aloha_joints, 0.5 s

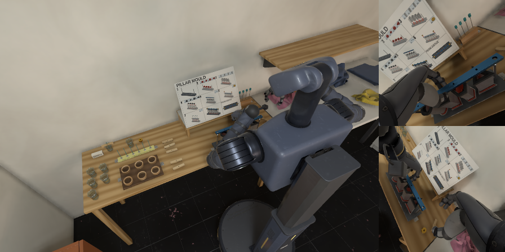R joints 14 59 -4 132 66 -82 11, 430 -270 275, -1 0 -100, 86 50 -1, 57, tips 15 11 124, 24 83 125, 6 83 125, -10 40 66, -21 39 60. L joints 30 -1 -59 108 -7 -105 57, 449 -64 165, 1 0 -100, -100 -2 -1, 13, tips 15 -33 124, 23 -61 125, 7 -61 125, -10 -42 56, -22 -42 51. Torso joints 791. Base. Camera -286 486 1097, 66 -20 -72, -37 -93 -8
[0.526, -0.010, -1.021, 1.882, -0.128, -1.830, 0.996, 0.13, 0.015, -0.033, 0.124, 0.023, -0.061, 0.125, 0.007, -0.061, 0.125, -0.010, -0.042, 0.056, -0.022, -0.042, 0.051, 0.243, 1.023, -0.065, 2.296, 1.151, -1.437, 0.186, 0.59, 0.015, 0.011, 0.124, 0.024, 0.083, 0.125, 0.006, 0.083, 0.125, -0.010, 0.040, 0.066, -0.021, 0.039, 0.060, 0.791, 0.000, 0.000, 0.000]

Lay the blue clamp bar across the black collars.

[0.504, 0.004, -1.031, 1.861, -0.140, -1.787, 1.008, 0.00, 0.017, -0.054, 0.116, 0.022, -0.050, 0.122, 0.006, -0.051, 0.120, -0.011, -0.042, 0.057, -0.021, -0.042, 0.051, 0.242, 1.023, -0.064, 2.297, 1.151, -1.436, 0.186, 0.59, 0.015, 0.012, 0.124, 0.024, 0.083, 0.125, 0.006, 0.083, 0.125, -0.010, 0.040, 0.066, -0.021, 0.039, 0.060, 0.791, 0.000, 0.000, 0.000]
